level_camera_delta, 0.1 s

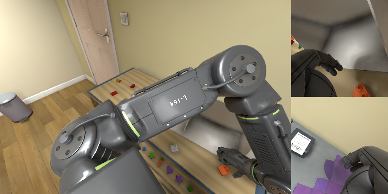R 568 234 -109, 0 100 0, 82 0 58, 81, tips 13 -10 103, 18 89 104, 3 90 105, -11 90 102, -24 88 86. L 321 495 157, 0 100 1, 19 0 -98, 64, tips 13 -1 105, 20 -77 105, 5 -78 105, -8 -34 55, -18 -33 50. Base. Head 55 42. Camera 571, 0 67 74, 100 0 0

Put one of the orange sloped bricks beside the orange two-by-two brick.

R502501500 L504505499500500500501t500501500i500501500m500502500l500500500
